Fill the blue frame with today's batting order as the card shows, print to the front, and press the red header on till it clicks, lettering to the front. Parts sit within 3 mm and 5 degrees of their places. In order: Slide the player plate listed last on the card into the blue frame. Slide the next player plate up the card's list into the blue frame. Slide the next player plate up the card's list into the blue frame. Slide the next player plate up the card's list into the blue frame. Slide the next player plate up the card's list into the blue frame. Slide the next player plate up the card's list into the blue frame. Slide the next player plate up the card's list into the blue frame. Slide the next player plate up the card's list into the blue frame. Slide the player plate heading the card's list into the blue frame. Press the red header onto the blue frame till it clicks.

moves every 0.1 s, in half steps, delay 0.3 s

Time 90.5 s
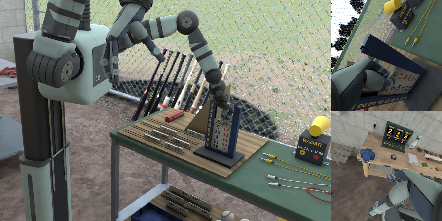C521 R492539409545588483416534457081t513490603i518589604m503590605r489590602e448490490 L578643597492600504430497428002t513469604i516454605m504455605r490456602e525537581

Li500499500m500499500r500499500
hold
Lt500500499i500499500m500499500r500498500
Lm500498500r500498500
Lt500504500i499495500m500494500r500495500
Lt500509501i500490499m500490500r500491500
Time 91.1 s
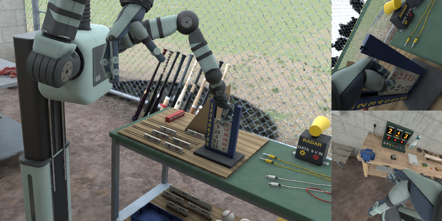C521 R492539409545588483416534457081t513490603i518589604m503590605r489590602e448490490 L578643597492600504430497428006t513471604i516452606m504453605r490455602e525537581

Li501490499m500491500r500490500
Lt500505501i501494500m499494500r500492500
Lt500502500i501498500
hold
Lr499499500
L498496501
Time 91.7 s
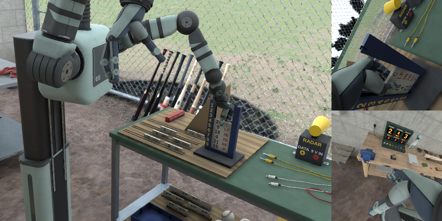C521 R492539409545588483416534457081t513490603i518589604m503590605r489590602e448490490 L578643597492600504430497428025t513479605i517442605m504443605r490444602e525537581

L498494501
L498492501
L496482500
L496462500
L484454481
L462462452
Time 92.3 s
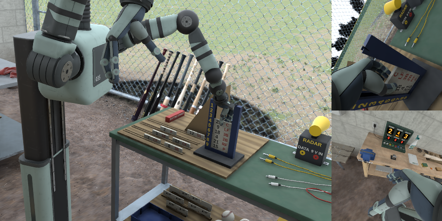C521 R492539409545588483416534457081t513490603i518589604m503590605r489590602e448490490 L578643597492600504430497428026t513480604i517442605m503442605r489442602e525537581

L435482438
L416504445496498502500
L409524472490496502500
L409540508488496503500
L414548543489494505500
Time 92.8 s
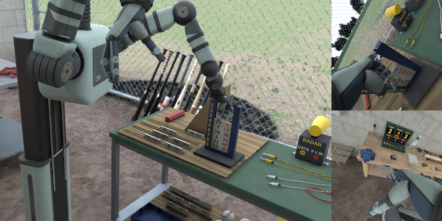C521 R492538409545588482416534457081t513490603i518589604m503590605r489590602e448490490 L571635589492600503430497428026t513480604i517442605m503442605r489442602e521528578

L425550565493494508500
L434548576494494507500
L441544581498494505500
L442542583501494502500
L443540585504494500500
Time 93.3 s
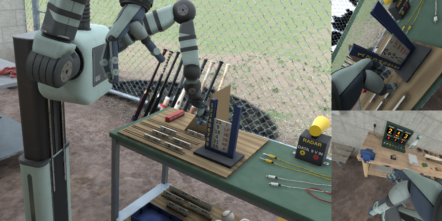C521 R492539409545588483416534457081t513490603i518589604m503590605r489590602e448490490 L549645592488599495434489426026t513480604i517442605m503442605r489442602e522529584

L439538587505494497500e505544553
L436536584508496494500e503546554
L431534579508496489500e502552550
L427532575507496486500
L422534568504496485500
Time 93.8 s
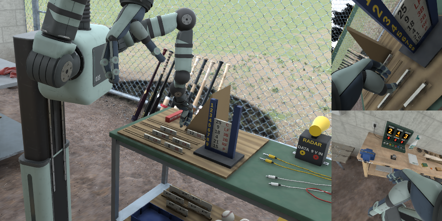C521 R492539409545588483416534457081t513490603i518589604m503590605r489590602e448490490 L533656614487599496438489422026t513480604i517442605m503442605r489442602e524538599

L421540562502496486500
L435544549501498488500
L463544529
L485534511
L496518502
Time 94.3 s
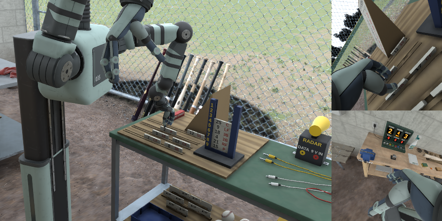C521 R492538409545588483416534457081t513490603i518589604m503590605r489590602e448490490 L515666633498600500440499420026t513480604i517442605m503442605r489442602e522553613

hold
hold
hold
L497512499t500496500i500503500m500504500r500503500
L497526499498500501500t500495500i500505500m500505500r500504500
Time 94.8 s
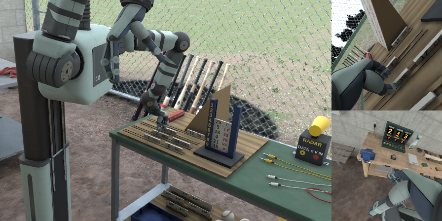C521 R492539409545588483416534457081t513490603i518589604m503590605r489590602e449490489 L510673637500600501440501420026t513480604i517442605m503442605r489442602e521563616

L497532499t500495500m500506500r500504500
L499532498t500496500i500505500m500506500r500504500
L497522499t500496500i500505500m500506500r500504500
L497510499t500496500i500505500m500506500r500504500
Lt499496500i500505500m500506500r500504500
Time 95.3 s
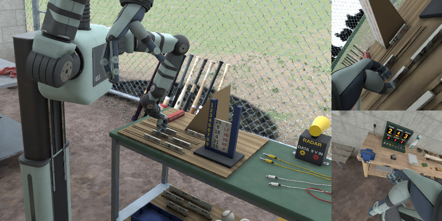C521 R492538409545588483416534457081t513490603i518589604m503590605r489590602e448490490 L510678637500600500440500420017t513476604i517446605m503446606r489445602e521567616

Lt499496500i500505500m500506500r500504500
Lt499500500i500505500m500501499r500504500
Li500506500r500505500
L496496497t501494498i500502499m500504498r500507500
L496488497t501489497i500503498m500505499r500507500
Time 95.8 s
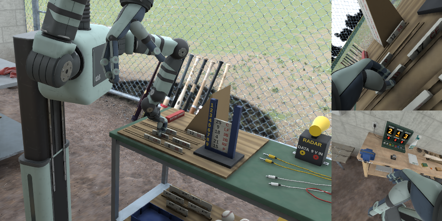C521 R492538409545588483416534457081t513490603i518589604m503590605r489590602e448490490 L510681637500600500440500420006t513471605i517453606m503453606r489451602e521570616

L499466498t501485495i500505497m500505498r501502499
L505440497r501504498
L529422491505496496500m501504498
L556416482508494494500t500488496i499508497r500501500
L576420477508492494500e507422468
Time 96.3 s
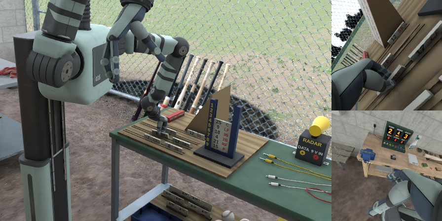C521 R492538409545588482416534457081t513490603i518589604m503590605r489590602e448490490 L510678637500600500440500420004t513471605i518454605m503455606r489456603e521567616

L585426477508492494500e509428454
L589428478511492495500r501502499e504432454
L589428478509494496500e496434460
L586426481506496499500
L584424482
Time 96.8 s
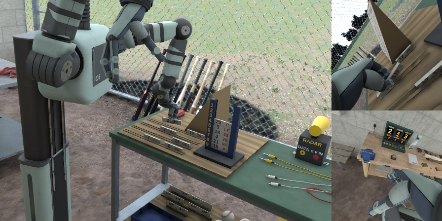C521 R492538409545588482416534457081t513490603i518589604m503590605r489590602e448490490 L525658633504600505444506417003t514470604i517453606m504455606r489457603e522547611

L583420483502498504500
L580416482500500504500
L570410480497506508500
L559404474495510509500
L541400465493512508500
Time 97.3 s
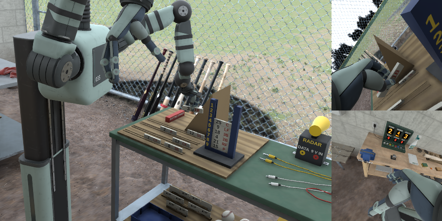C521 R492538409545588483416534457081t513490603i518589604m503590605r489590602e448490490 L548639628504599510448510415003t514470604i517453606m504455606r490457602e519529604

L523404451490514507500
L517428428490516502500
L519460409492516497500
L539492406494512496500
L561512418496508495500
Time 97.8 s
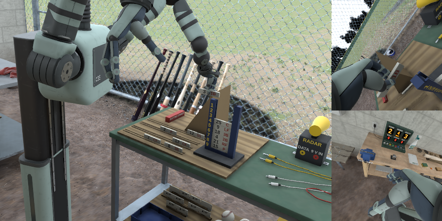C521 R492538409545588483416534457081t513490603i518589604m503590605r489590602e448490490 L562614620498600504440502420003t514470604i517453606m504455606r490457602e507512602

L563518441498506496500t498488496m500503499
L551512462
L525502482
L505498496
hold
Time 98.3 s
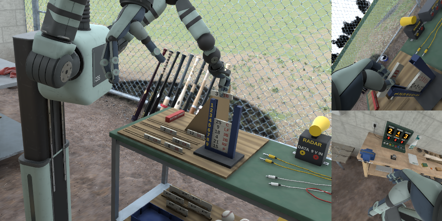C521 R492539409545588483416534457081t513490603i518589604m503590605r489590602e448490490 L574612599500600500433500426003t513470604i517453606m504455606r490457602e511513591

hold
hold
hold
L500500500
hold
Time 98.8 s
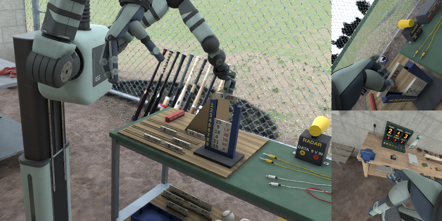C521 R492538409545588482416534457081t513490603i518589604m503590605r489590602e448490490 L577612597501600500432500426003t513470604i517453606m503455606r490457602e513515588

hold
L498504501504506509500
L500512500505512515500
L500516500505510511500
L500516500503504505500
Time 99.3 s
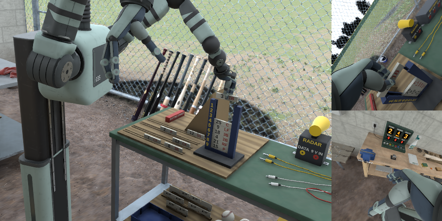C521 R492539409545588483416534457081t513490603i518589604m503590605r489590602e448490490 L577612597501600500432500426003t513470604i517453606m503455606r490457602e513515588

L498516501t499489496m500503499r500503498
L498514501
L497512499
L497510499499500498500
L497510499497500495500
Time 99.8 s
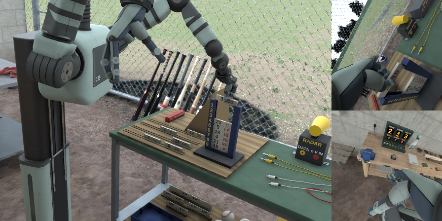C521 R492539409545588483416534457081t513490603i518589604m503590605r489590602e448490490 L578616597492600503428497430004t513470604i517453606m503455606r489457602e515518587

L496510502495500494500
L496508500
hold
L497498499
hold
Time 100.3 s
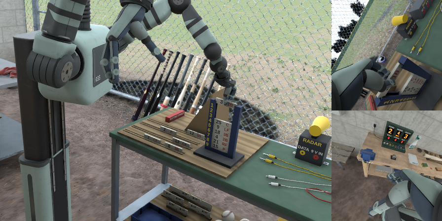C521 R492539409545588483416534457081t513490603i518589604m503590605r489590602e448490490 L578620597495600501428498430004t513470604i517453606m503455606r489458602e516520588

hold
hold
hold
L496496500
hold
hold
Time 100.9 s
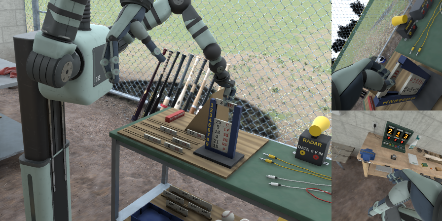C521 R492539409545588483416534457081t513490603i518589604m503590605r489590602e448490490 L578620597496600501428497431003t513470604i517453606m503455606r489458602e516520588

Lt498489496r501502499
hold
L497508499t499482493i500512494m500504498r501503499
L497526499498500496500t500474488i499517492m501507497r501504498
L497548499t501473488
L497566499
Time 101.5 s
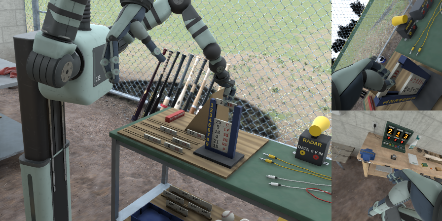C521 R492539409545588483416534457081t513490603i518589604m503590605r489590602e448490490 L577620597496600501428497431003t513470604i517453606m503455606r490457602e516519588

L497568499
L497554499
L497532499
L497512499
hold
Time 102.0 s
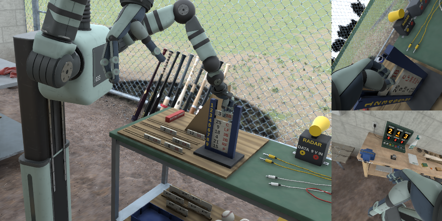C521 R492539409545588483416534457081t513490603i518589604m503590605r489590602e448490490 L578634597497600500428498431002t513469604i519453605m504455606r490457602e521528587

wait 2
Lt499486495i498509496m500504498r500502499
Lt500499500i500501500m500501500r500501500
Lt500501500i500499500m500499500r500499500
hold
L497498499t500500499i500499500m500499500r500499500
Lt500501500m500499500r500498500
Lt500504499i501495499m500494499r500495500
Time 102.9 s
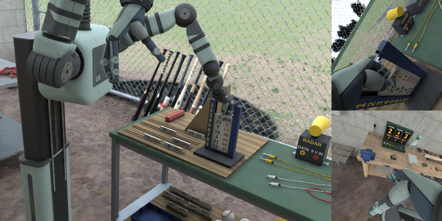C521 R492539409545588483416534457081t513490603i518589604m503590605r489590602e448490490 L578637597497600500428498431005t514471605i519452606m504454607r490457602e523531587

Lt499508500i500491499m500489499r500492500
Lt499506500i499493499m500492499r500491500
Lt499502500i499497500r500493500
hold
Lr500498500
Li499501500m499500500
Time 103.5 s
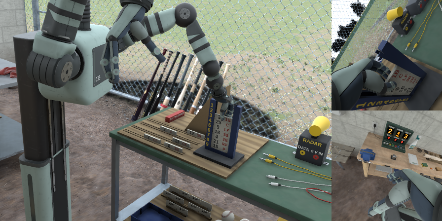C521 R492539409545588483416534457081t513490603i518589604m503590605r489590602e448490490 L578637597497600500428498431020t513477604i519444605m504445605r490449602e523531587

hold
L498496501
L498494501
L497480499
L495458498
L481452478
L455462448e484466481
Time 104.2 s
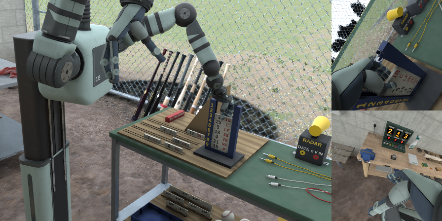C521 R492539409545588483416534457081t513490603i518589604m503590605r489590602e448490490 L578637597497600500428498431020t513477604i517445605m503444605r490444602e522531587

L431486435498498501500
L415510447
L406534480496496502500
L408548517495496503500
L418558550495494503500
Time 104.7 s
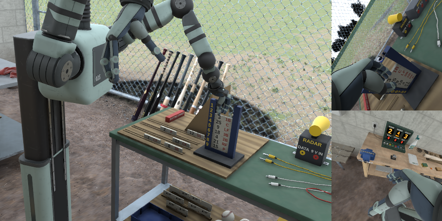C521 R492538409545588482416534457081t513490603i518589604m503590605r489590602e448490490 L570628589497600500428498430020t513477604i517445605m503444605r490444602e518523584

L431560573496494502500
L447558585499494498500
L466556591504494494500
L483554595511492490500
L496552599518492487500
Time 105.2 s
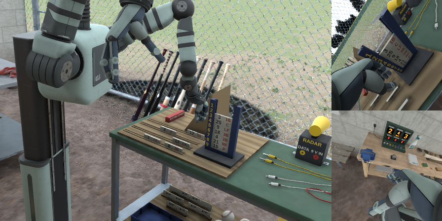C521 R492539409545588483416534457081t513490603i518589604m503590605r489590602e448490490 L548641594496600496431494428020t513477604i517445605m503444605r490444602e521527588

L509548598524492484500
L518548593527492483500
L524550588529492482500
L527554585527492483500
L522554569521492488500
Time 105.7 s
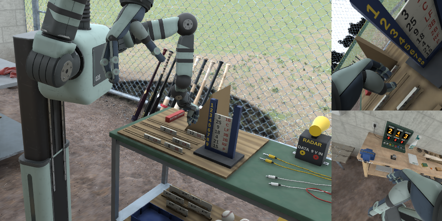C521 R492539409545588483416534457081t513490603i518589604m503590605r489590602e448490490 L545655619505600508436509424020t513477604i517445605m503444605r490444602e526543596

L514552542510496493500
L504538518
L498518505
hold
hold
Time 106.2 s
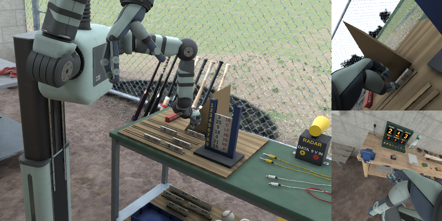C521 R492539409545588483416534457081t513490603i518589604m503590605r489590602e448490490 L552669639515595528443531424020t513477604i517445605m503444605r490444602e528567595

hold
hold
L505500506
L510502515
L509502520
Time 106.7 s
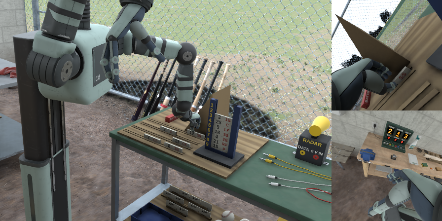C521 R492539409545588483416534457081t513490603i518589604m503590605r489590602e448490490 L552671640516595528443532424020t513477604i517445605m503444605r490444602e527570595

L508504516
L504512509
L501522502
L497534499m501500500
L497536499498500501500
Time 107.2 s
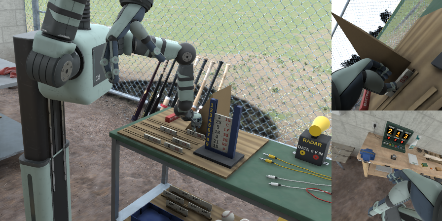C521 R492539409545588483416534457081t513490603i518589604m503590605r489590602e448490490 L554673643516595528443532424020t513477604i517445605m503445605r490444602e527570596

L497524499
L499510498500500500500
Lm499500500
hold
hold
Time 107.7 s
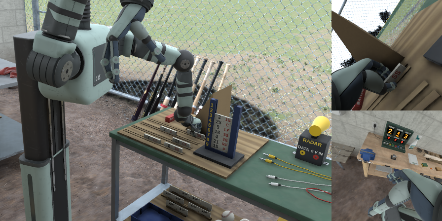C521 R492539409545588483416534457081t513490603i518589604m503590605r489590602e448490490 L554680644515595527443531424020t513477604i517445605m504444605r490444602e526578596

L498498501t500497500i500502500m500503500r500503500
L499498503t500496500i500504500m500505500r500504500
Lt500496500m500505500r500504500
L501498502t500496500i500504500m500505500r500504500
Lt500496500i500504500m500505500r500504500
Lt500501500i500504500m500505500r500504500
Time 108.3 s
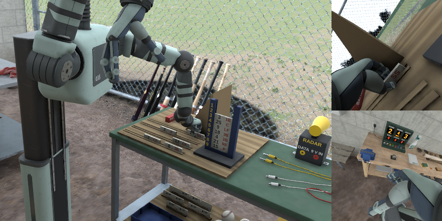C521 R492539409545588483416534457081t513490603i518589604m503590605r489590602e448490490 L554680644515595527443531424016t513475604i517447605m503447605r490447602e526578596

Li500504500m500505500r500505500
Li500504500m500505500r500504500
L498496501i500504500r500505500
L497490499i500505500m500501500
L497468499t501494499i500501499m501501499r500505500
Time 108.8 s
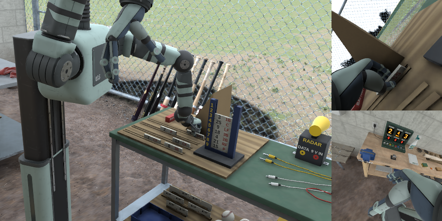C521 R492539409545588483416534457081t513490603i518589604m503590605r489590602e448490490 L555680644515595527443531424009t512475605i517452605m503454606r490453602e526578596

L496444495t501490497i500502498m501502498
L487422477502500499500t501487496i500503497m500504498
L477412456501500497500i500505498r500502499
L474410437t500490497i499507497r500502499
L476412432501500497500m501504498
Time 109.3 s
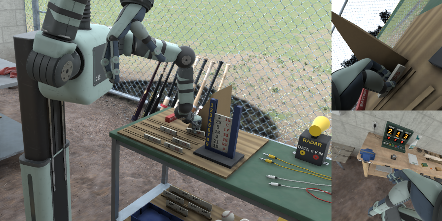C521 R492538409545588483416534457081t513490603i518589604m503590605r489590602e448490490 L554674644515595527443531424005t513474604i517456605m504457605r490459602e527572597

L490412436497500499500
L505408446494498501500t499490497i500506498
L527406469489498505500
L548406488488498508500
L561410502488502508500
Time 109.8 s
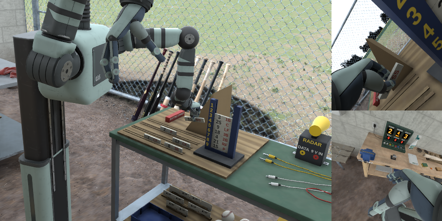C521 R492539409545588483416534457081t513490603i518589604m503590605r489590602e448490490 L550652629517595527444532424004t513472604i517455604m504458605r489460602e528551591

L566410504490504507500
L558408492494508507500
L546408471496510506500
L535422439500512504500
L530442415502512504500
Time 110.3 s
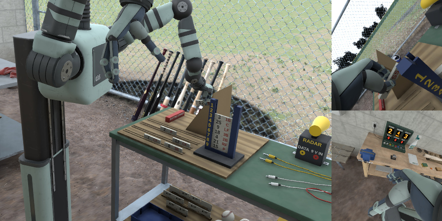C521 R492538409545588483416534457081t513490603i518589604m503590605r489590602e448490490 L562628625511598517442521421004t513473604i517455605m504458605r489460602e518524599

L530470404502510504500
L532490405501508502500
L529504422498504501500t498490497r501502499
L523506445498502501500
L509504473498502501500
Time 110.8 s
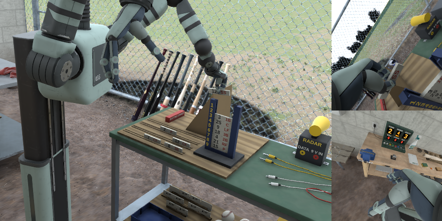C521 R492539409545588483416534457081t513490603i518589604m503590605r489590602e448490490 L572611609509598515434517427004t513473604i517455605m504458605r489460602e512514591

L501500493
hold
hold
hold
hold
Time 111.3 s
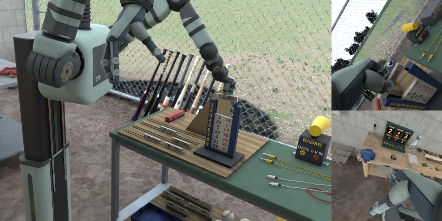C521 R492539409545588483416534457081t513490603i518589604m503590605r489590602e448490490 L578612596508599514432516429004t513473604i517455605m504458605r490460602e515517582

hold
L498500501
hold
hold
L498498501
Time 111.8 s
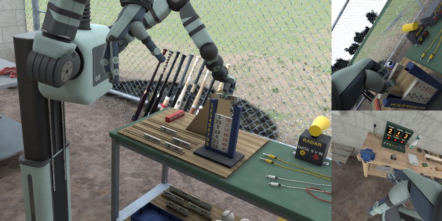C521 R492539409545588483416534457081t513490603i518589604m503590605r489590602e448490490 L578612597508599514432516429004t513473604i517455605m504458605r490460602e515517582

hold
L498500501500502504500
L498502501499506512500
L500506500500508518500
L501506502501510520500
L501508502501508515500
L500512500500504509500
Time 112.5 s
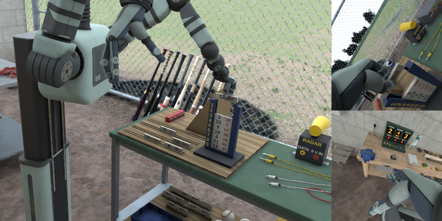C521 R492539409545588483416534457081t513490603i518589604m503590605r489590602e448490490 L578613597503599514429512430004t513473604i517455605m504458605r490460602e515517583

L497516499
L497514499
L498512501
L498512501t497490497i500505498
L497512499498500496500
